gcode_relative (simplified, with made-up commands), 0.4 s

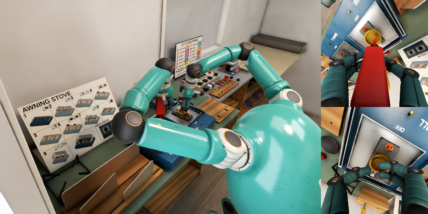R 500 -24 117, 15 -2 -99, -66 74 -12, 13, tips 0 -16 130, 12 15 130, -12 14 131. L 453 196 228, 25 -17 -95, 55 83 -1, 35, tips 0 24 144, 12 -28 146, -12 -28 146. Base. Camera -137 725 752, 62 -56 -55, -64 -76 5

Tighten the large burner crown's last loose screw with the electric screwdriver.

T2 G91 G1 X0.1 Y0.6 Z-0.4 A0.0 B0.0 C0.0 S20.0
